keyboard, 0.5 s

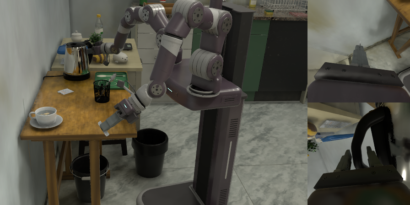R -374 635 2129, -84 26 47, -49 0 -87, 48. L -143 599 1103, -77 61 -16, 27 54 80, 0. Base. Camera 1512, 2 41 91, 100 -4 0

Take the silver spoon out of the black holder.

R> d54 r31 s55 q1 l6
